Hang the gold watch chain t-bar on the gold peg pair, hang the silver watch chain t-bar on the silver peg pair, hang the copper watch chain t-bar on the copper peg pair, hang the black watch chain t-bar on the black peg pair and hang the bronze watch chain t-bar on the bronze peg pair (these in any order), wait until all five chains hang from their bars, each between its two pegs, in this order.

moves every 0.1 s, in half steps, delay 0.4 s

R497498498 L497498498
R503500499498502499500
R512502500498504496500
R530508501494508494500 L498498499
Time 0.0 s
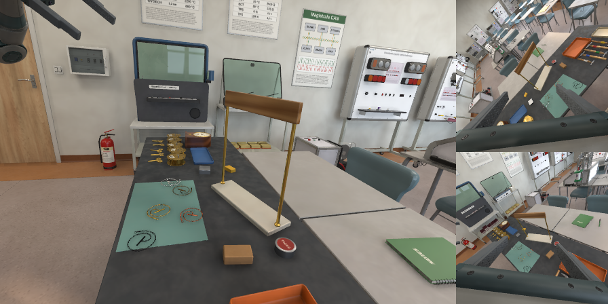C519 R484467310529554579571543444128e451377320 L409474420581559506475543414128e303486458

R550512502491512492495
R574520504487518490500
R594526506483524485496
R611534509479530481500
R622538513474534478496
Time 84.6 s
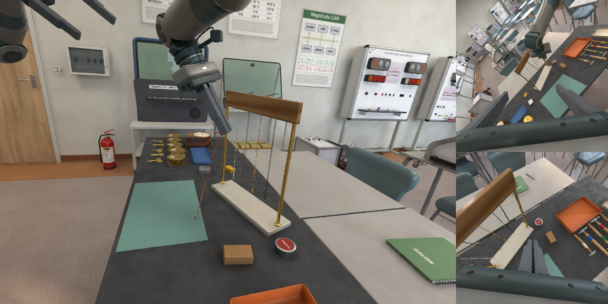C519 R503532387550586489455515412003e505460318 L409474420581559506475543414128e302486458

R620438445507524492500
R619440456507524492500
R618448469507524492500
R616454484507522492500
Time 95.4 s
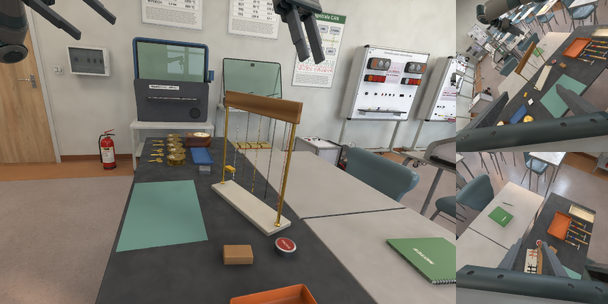C519 R551487396528587459417499444050e487443353 L409474420581559506475543414128e303486458

hold
hold
hold
hold
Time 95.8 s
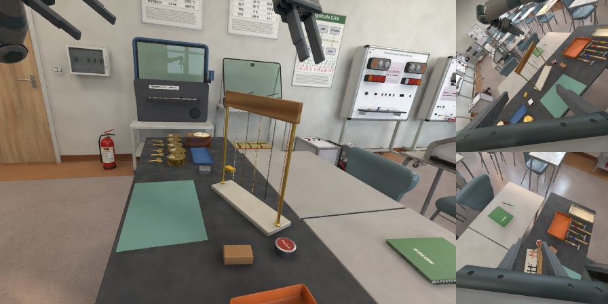C519 R551487396528587459417499444050e487443353 L409474420581559506475543414128e303486458

hold
hold
hold
hold
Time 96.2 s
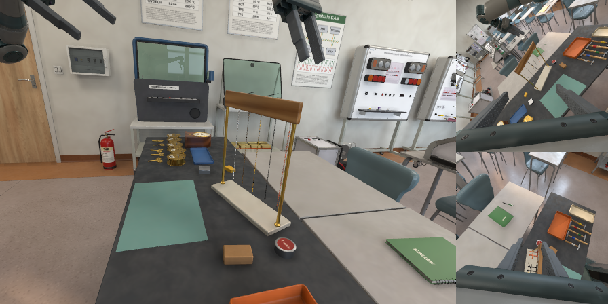C519 R551486396528587459417499444050e487443353 L409474420581559506475543414128e303486458

hold
hold
hold
hold
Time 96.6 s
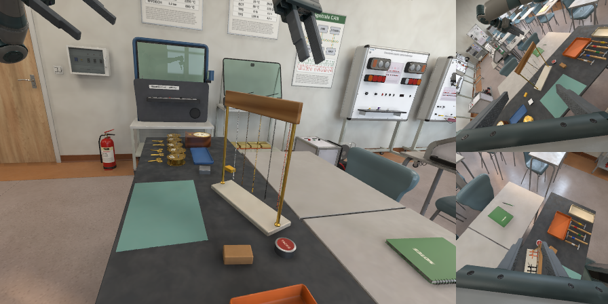C519 R551486396528587459417499444050e487443353 L409474420581559506475543414128e303486458

done
